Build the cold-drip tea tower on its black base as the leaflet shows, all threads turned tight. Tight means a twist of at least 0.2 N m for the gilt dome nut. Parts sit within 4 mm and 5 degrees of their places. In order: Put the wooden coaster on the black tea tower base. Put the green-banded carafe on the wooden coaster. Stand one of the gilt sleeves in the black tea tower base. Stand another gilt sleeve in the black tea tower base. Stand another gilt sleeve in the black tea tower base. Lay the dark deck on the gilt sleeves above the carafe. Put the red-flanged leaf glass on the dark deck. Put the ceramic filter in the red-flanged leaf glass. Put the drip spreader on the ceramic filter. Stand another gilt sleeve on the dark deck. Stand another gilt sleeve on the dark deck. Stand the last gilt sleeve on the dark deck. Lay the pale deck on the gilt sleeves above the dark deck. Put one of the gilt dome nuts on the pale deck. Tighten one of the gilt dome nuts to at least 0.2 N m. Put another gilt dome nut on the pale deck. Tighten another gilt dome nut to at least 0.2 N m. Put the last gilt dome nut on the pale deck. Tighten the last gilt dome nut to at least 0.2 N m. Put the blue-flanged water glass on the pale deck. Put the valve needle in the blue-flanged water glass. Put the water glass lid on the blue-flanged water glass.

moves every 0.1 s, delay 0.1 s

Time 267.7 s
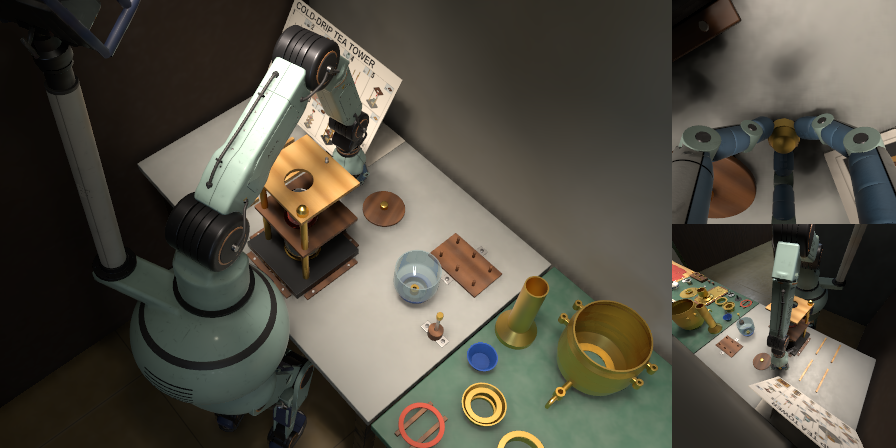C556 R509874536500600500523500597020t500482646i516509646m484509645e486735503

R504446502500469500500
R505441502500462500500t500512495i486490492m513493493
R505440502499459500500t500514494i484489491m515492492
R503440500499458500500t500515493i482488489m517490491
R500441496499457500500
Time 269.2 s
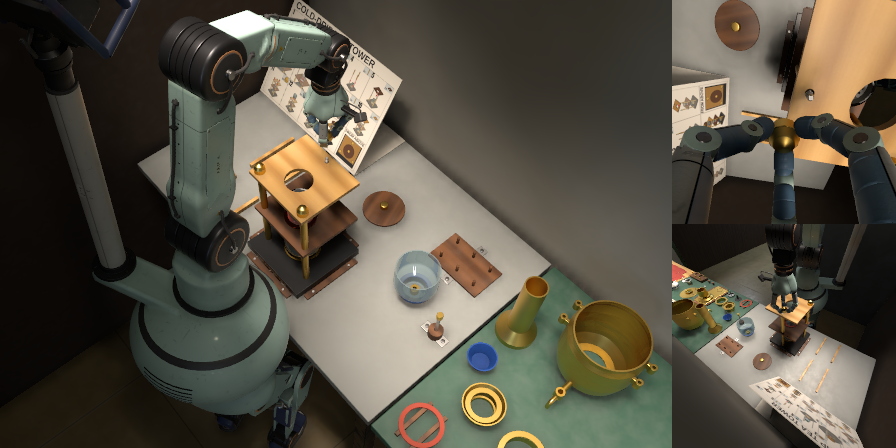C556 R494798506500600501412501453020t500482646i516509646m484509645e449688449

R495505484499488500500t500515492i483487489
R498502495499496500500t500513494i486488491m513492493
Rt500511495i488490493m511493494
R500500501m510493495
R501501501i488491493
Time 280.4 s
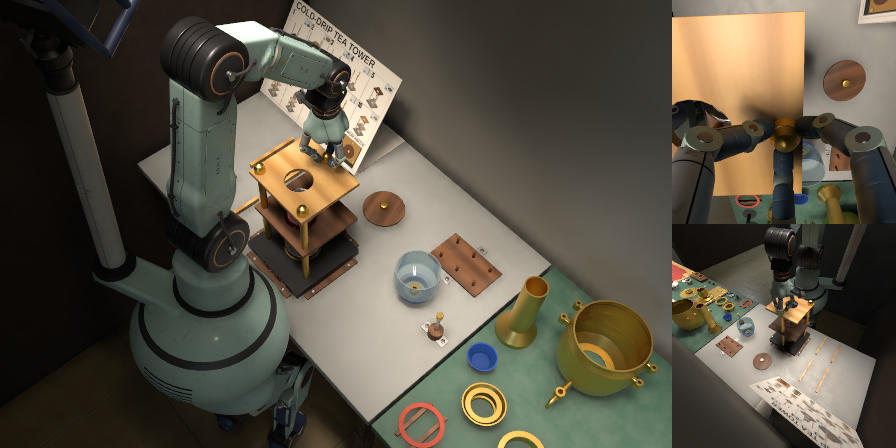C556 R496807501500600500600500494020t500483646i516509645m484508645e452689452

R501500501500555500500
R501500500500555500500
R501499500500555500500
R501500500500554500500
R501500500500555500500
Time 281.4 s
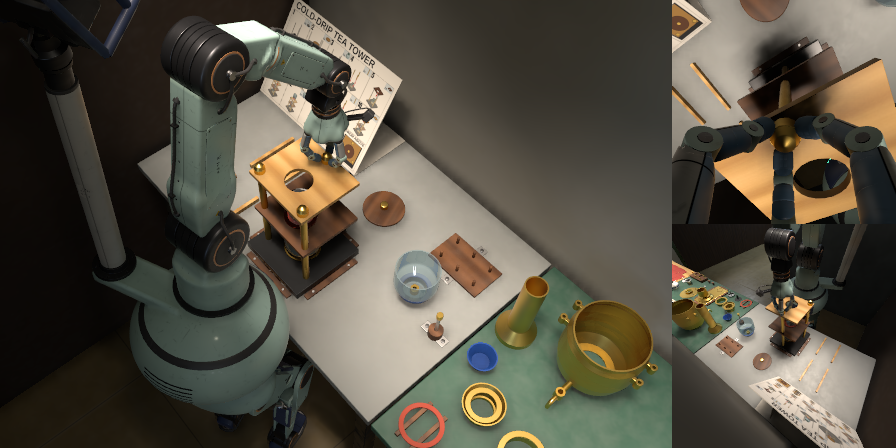C556 R496807502500600500458500409020t500483646i516509645m484508645e452689452

hold
hold
R500500499499497500500t500511495i488493494m512494494
R500500499499494500500t500504498i496497498m504498498
R500500499500490500500t500499500i501500500m499501500
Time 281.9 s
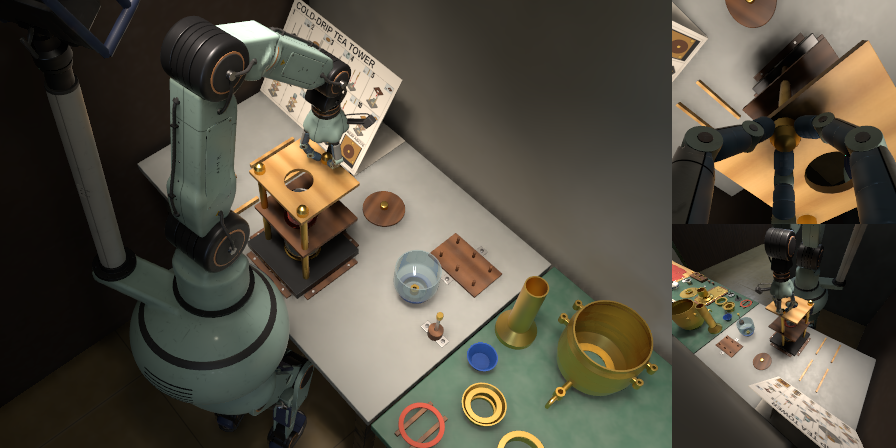C556 R496807502500600500450500413020t500483646i516509645m484509645e452689452

R500500499500483500500t500497500i503501500m498502500
R500500499500466500500t500496500i504502500m497503500
R500500500500450500500
R500500500500444500500t500498500i502501500
R500500500500442500500t500497500m498501500
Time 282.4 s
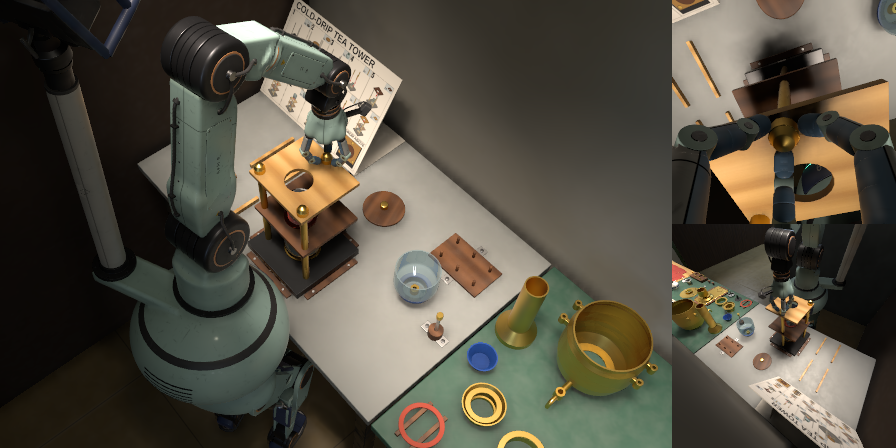C556 R496807501500600500510500400029t500478646i520511646m481511645e452689452

R500500500500443500500i501501501m498501501
R500500500500442500500m498501501
R500500500500442500500t500499500i501501501
R500500500500442500500
R500500500500442500500
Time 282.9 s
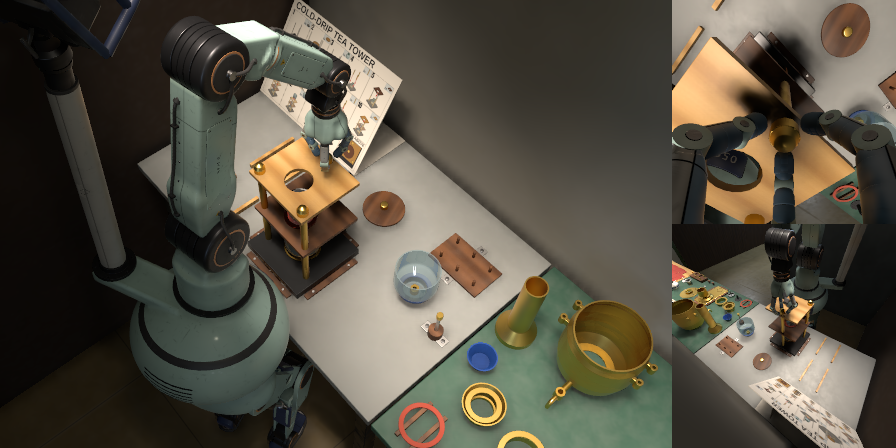C556 R496807501500600500593500463033t500475646i522512646m479512646e452689452

R501500500500442500500
R501500500500442500500
R500500500500442500500
R500500500500443500500
R500500500500442500500
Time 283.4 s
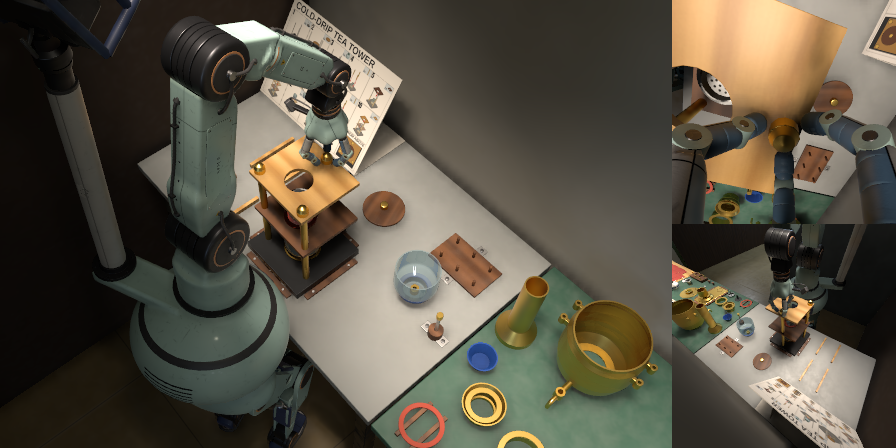C556 R496807501500600500575500566034t500475646i522512647m479512646e452689451

R500500500500442500500
R500500500500441500500
R500500500500442500500
R500500500500443500500
R500500500500442499500
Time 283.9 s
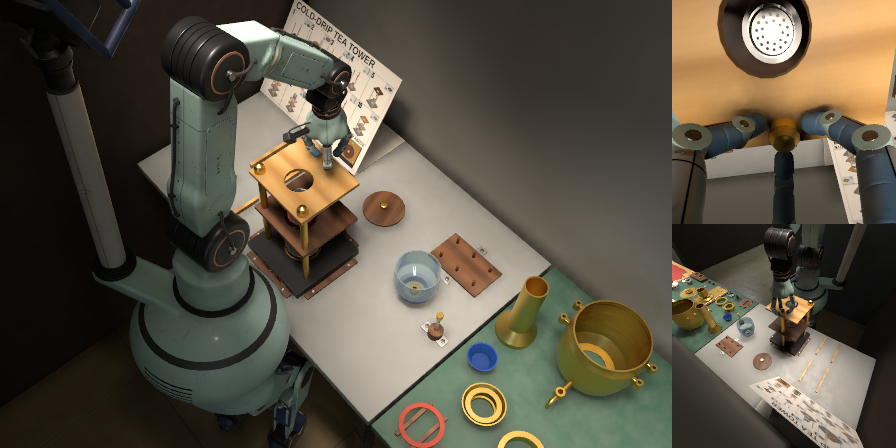C556 R496807501500600500476500597034t500475646i522512647m479512646e452689452

R500500500500441499500
R500500500500442500500
R500500501500443500500
R500500500500441500500
R500500500500441499500
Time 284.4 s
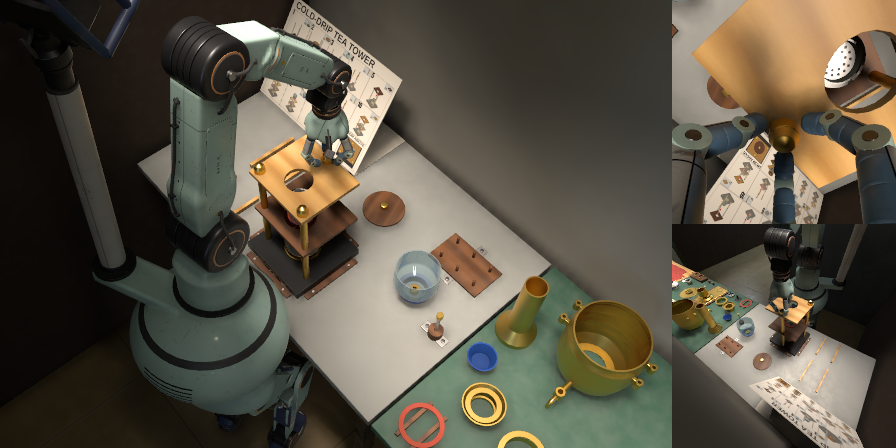C556 R496807501500600500403500522034t500475646i522512647m479512646e452689452

R500500500500442499500
R500500500500446500500
R500500500500466500500
hold
hold
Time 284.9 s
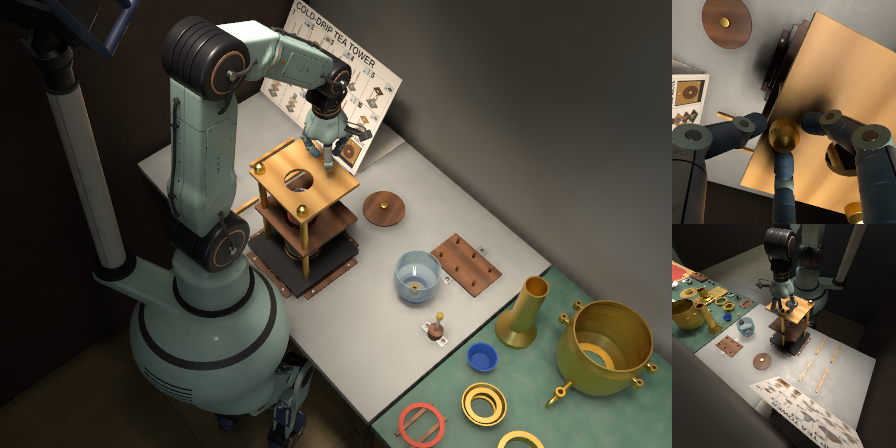C556 R496807501500600500419500441034t500475646i522512647m479512646e452689452

hold
R500500500500503500500t500504500i496498500m504498500
R500500500500506500500
R500500500500509500500t500504500i496498500m504498500
R500500500500514500500t500504500i496498500m504498500
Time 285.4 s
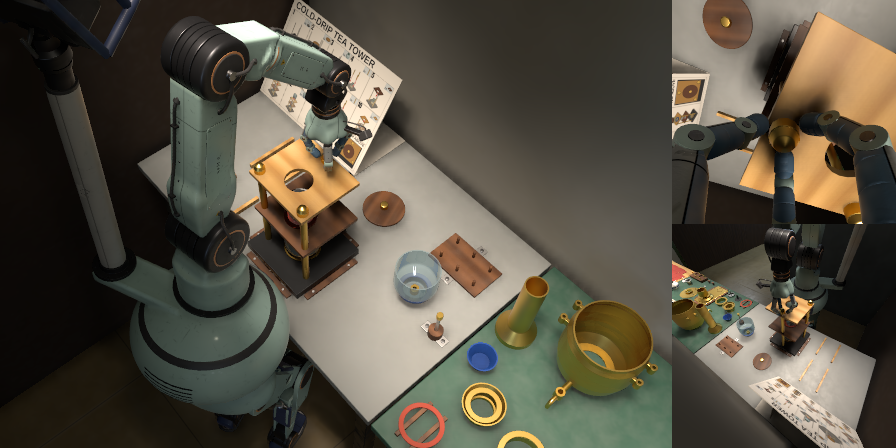C556 R496807501500600500416500446027t500478646i519511647m482511646e452689452

R500500500500526500500t500503499i495497498m505497498
R500500500500539500500t500508497i489494495m511493495
R500500500500550500500t500512494i484491490m516490490
R500500500500556501500t500513494i482491490m517490490
R500500500500559501500t500513494
